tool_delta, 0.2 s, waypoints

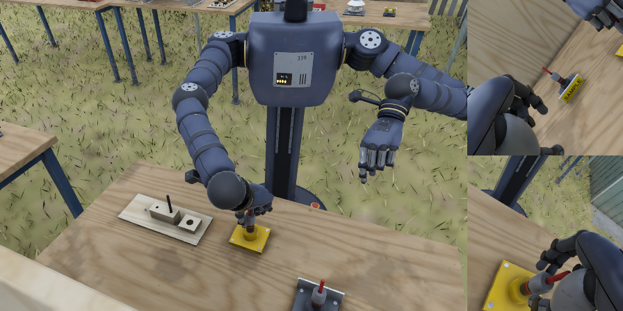R 12 617 507, 1 100 0, 53 0 85, 31, tips 15 24 124, 24 70 125, 6 70 125, -10 40 66, -21 39 60. L 299 521 547, -5 93 -36, 64 31 70, 28, tips 15 -17 125, 15 -76 125, 6 -43 74, -10 -40 66, -21 -39 59. Base. Camera 705, -3 64 77, 100 4 0

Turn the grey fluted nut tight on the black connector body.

R500500500500500502494t500503500i499497500m500495500r500500500l500500499 L500500500t500501500i500500500m500499499r500500500l500500500 B500500500
